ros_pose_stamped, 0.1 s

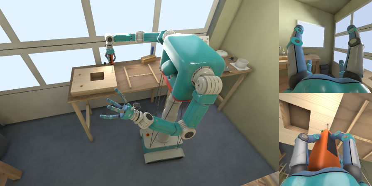R 525 -472 214, 5 2 -100, -92 39 -3, 35, tips 0 -24 121, 24 0 120, 0 24 120, -24 0 121. L 512 282 420, 82 -24 51, -55 -52 65, 126, tips 0 73 123, 73 0 123, 0 -73 123, -73 0 123. Base. Camera 448 718 910, -13 -70 -70, -99 16 3
right_pose: {position: {x: 0.5250, y: -0.4717, z: 0.2143}, orientation: {x: -0.554, y: 0.832, z: -0.005, w: 0.025}}
right_gripper: {position: 0.0347}
right_thumb: {thumb_x: 0.0000, thumb_y: -0.0238, thumb_z: 0.1215}
right_index: {index_x: 0.0245, index_y: 0.0000, index_z: 0.1201}
right_middle: {middle_x: 0.0000, middle_y: 0.0244, middle_z: 0.1205}
right_ring: {ring_x: -0.0236, ring_y: 0.0000, ring_z: 0.1215}
left_pose: {position: {x: 0.5124, y: 0.2822, z: 0.4200}, orientation: {x: 0.472, y: 0.141, z: 0.734, w: 0.468}}
left_gripper: {position: 0.1261}
left_thumb: {thumb_x: 0.0000, thumb_y: 0.0727, thumb_z: 0.1231}
left_index: {index_x: 0.0728, index_y: 0.0000, index_z: 0.1231}
left_middle: {middle_x: 0.0000, middle_y: -0.0728, middle_z: 0.1231}
left_ring: {ring_x: -0.0728, ring_y: 0.0000, ring_z: 0.1231}
base: {forward: 0.0000, left: 0.0000, turn_left: 0.000}

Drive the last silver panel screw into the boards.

right_pose: {position: {x: 0.5225, y: -0.4740, z: 0.1933}, orientation: {x: -0.550, y: 0.835, z: 0.001, w: 0.019}}
right_gripper: {position: 0.0200}
right_thumb: {thumb_x: 0.0000, thumb_y: 0.0071, thumb_z: 0.1016}
right_index: {index_x: -0.0167, index_y: 0.0000, index_z: 0.0912}
right_middle: {middle_x: 0.0000, middle_y: -0.0167, middle_z: 0.0907}
right_ring: {ring_x: 0.0172, ring_y: 0.0000, ring_z: 0.0897}
left_pose: {position: {x: 0.5147, y: 0.2801, z: 0.4195}, orientation: {x: 0.473, y: 0.140, z: 0.734, w: 0.467}}
